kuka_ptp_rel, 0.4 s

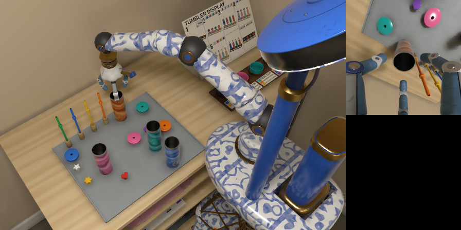R joints -18 51 17 55 -14 75 -60, 604 263 1037, 0 0 -100, -5 100 0, 75, tips 0 -45 147, 40 23 146, -39 22 146. Torso joints 592. Base. Camera -294 674 2084, 48 -38 -79, -64 -77 -2

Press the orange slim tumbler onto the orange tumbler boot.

PTP_REL {A1 -0.14, A2 1.25, A3 -0.24, A4 2.05, A5 -0.29, A6 -3.23, A7 0.55}
GRIP(60.8)
SET_thumb({thumb_x 0.0, thumb_y 9.2, thumb_z -2.0})
SET_index({index_x -10.8, index_y -6.1, index_z -1.9})
SET_middle({middle_x 11.1, middle_y -6.0, middle_z -2.0})
